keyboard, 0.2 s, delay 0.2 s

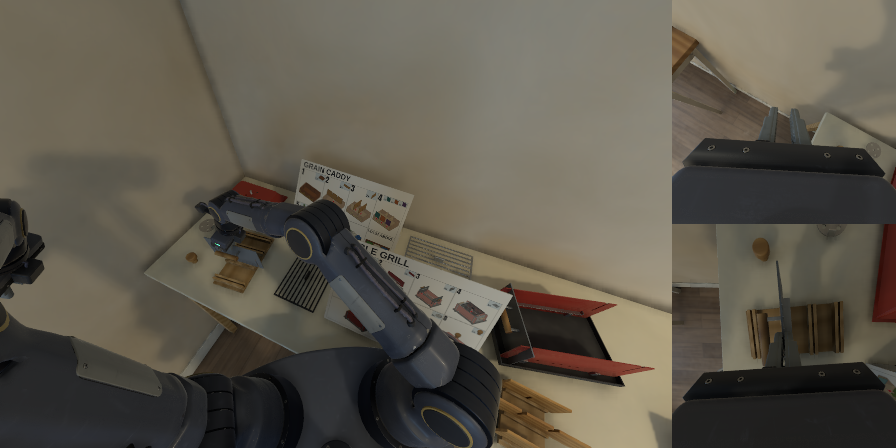R -347 651 441, -32 94 10, 30 0 95, 2. L -601 413 189, -62 79 -2, -2 0 100, 17. Base. Camera 790, 0 77 63, 100 0 0

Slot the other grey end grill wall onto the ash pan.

R> r3 x2
